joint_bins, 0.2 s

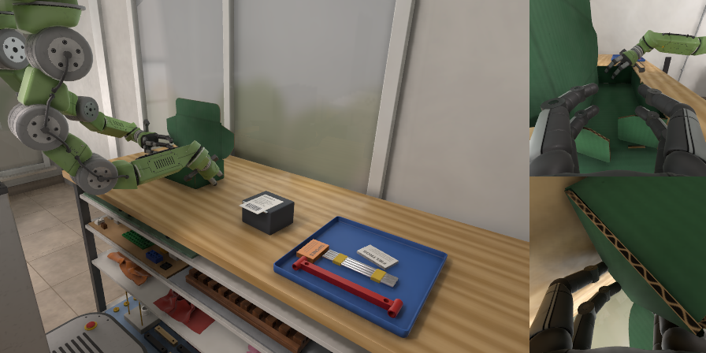R joints 7 -24 47 72 56 -60 -78, 596 -136 39, 73 41 -55, 0 80 60, 16, tips 18 -20 144, 18 12 141, -18 23 146, -18 -2 146. L joints 21 36 16 16 129 -137 26, 564 138 98, 0 -100 -9, -100 0 -1, 55, tips 19 36 147, 18 -36 147, -18 -37 147, -18 36 147. Torso joints 716. Base. Camera -262 -1056 508, 74 57 -36, 62 -78 3

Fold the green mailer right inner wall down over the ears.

128 130 125 125 129 131 124 3 128 128 128 128 128 128 128 128 128 128 128 128 128 129 127 128 128 128 128 114 128 128 128 128 128 128 128 128 128 128 128 128 128 128 128 128
